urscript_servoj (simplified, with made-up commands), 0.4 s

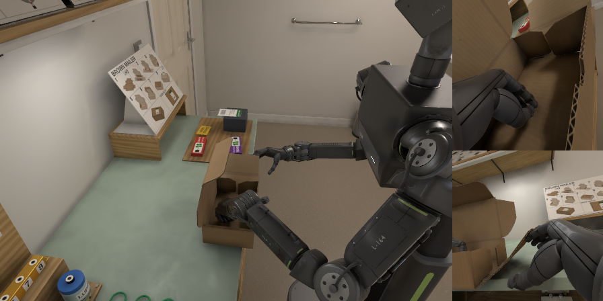R joints -28 14 15 103 125 -40 -61, 389 -237 910, 51 77 -38, 80 -26 53, 65, tips 13 0 105, 17 78 106, 3 79 105, -10 79 102, -23 77 91. L joints 26 22 -48 94 41 -54 0, 483 5 863, -3 -15 -99, -70 71 -8, 0, tips 10 -35 100, 19 -39 104, 2 -39 103, -10 -41 101, -23 -44 92. Torso joints 819. Base. Camera 405 683 1599, 11 -82 -56, -99 -13 -1
right: servoj([-0.4942, 0.2427, 0.2550, 1.7930, 2.1872, -0.7000, -1.0594])
right: rq_move(48)
right: set_thumb([0.013, 0.000, 0.105])
right: set_index([0.017, 0.078, 0.106])
right: set_middle([0.003, 0.079, 0.105])
right: set_ring([-0.010, 0.079, 0.102])
right: set_little([-0.023, 0.077, 0.091])
left: servoj([0.4475, 0.3866, -0.8308, 1.6407, 0.7128, -0.9430, 0.0008])
left: rq_move(255)
left: set_thumb([0.010, -0.035, 0.100])
left: set_index([0.019, -0.039, 0.104])
left: set_middle([0.002, -0.039, 0.103])
left: set_ring([-0.010, -0.041, 0.101])
left: set_little([-0.023, -0.044, 0.092])
set_torso([0.819])
set_base([0.000, 0.000, 0.0000])

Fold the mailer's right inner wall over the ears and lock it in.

right: servoj([-0.4364, 0.3114, 0.2364, 1.8479, 2.0551, -0.7230, -1.1816])
right: rq_move(46)
right: set_thumb([0.012, 0.000, 0.104])
right: set_index([0.018, 0.080, 0.105])
right: set_little([-0.023, 0.080, 0.089])
left: servoj([0.4421, 0.3856, -0.8332, 1.6208, 0.7246, -0.9309, -0.0104])
left: set_thumb([0.009, -0.036, 0.101])
left: set_index([0.019, -0.038, 0.104])
left: set_middle([0.001, -0.043, 0.107])
left: set_ring([-0.010, -0.042, 0.102])
set_base([0.000, 0.000, -0.0002])
